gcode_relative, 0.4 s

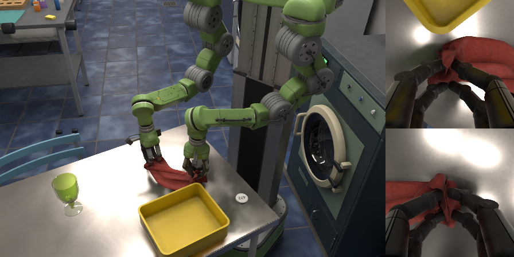R 413 -186 21, 1 12 -99, -35 -93 -11, 2, tips 18 -14 146, 18 3 146, -18 8 146, -18 -11 146. L 386 22 66, 0 -4 -100, 54 -84 3, 2, tips 19 7 146, 18 -11 147, -18 -8 148, -18 6 147. Base. Camera 1125 638 1016, -60 -51 -61, -65 76 0

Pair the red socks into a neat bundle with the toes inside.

T1 G91 G1 X-0.1 Y-0.6 Z2.2 A7.8 B-1.1 C-0.1 S0.0
T2 G91 G1 X31.3 Y-64.6 Z19.8 A-8.7 B-4.9 C-17.5 S0.0
